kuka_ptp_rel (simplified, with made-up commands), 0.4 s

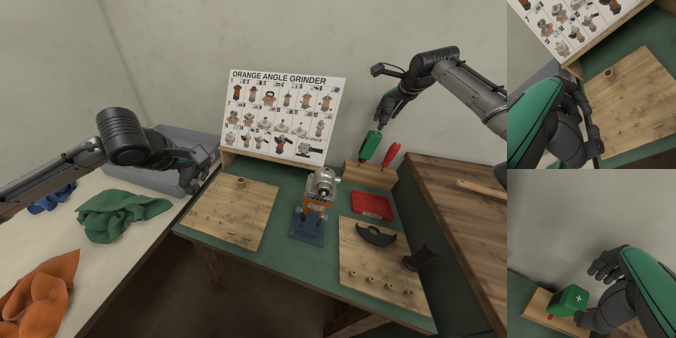R joints 97 38 -64 40 56 -70 23, 721 -442 257, 1 0 -100, 92 -39 1, 55, tips 15 12 124, 21 82 125, 4 82 125, -12 83 122, -28 85 109. L joints 64 56 -49 130 55 -86 47, 462 136 203, 1 0 -100, -96 27 -1, 7, tips 18 -31 106, 18 -63 108, 6 -44 74, -10 -40 66, -21 -39 59. Torso joints 225. Base. Head 0 31. Camera 155 0 515, 77 0 -64, 0 -100 0

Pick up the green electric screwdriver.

R: PTP_REL {A1 -2.06, A2 1.03, A3 0.24, A4 1.63, A5 -0.16, A6 1.18, A7 0.87}
R: GRIP(55.7)
L: GRIP(7.8)
SET_base({forward -0.1, left 0.0, turn_left -0.05})
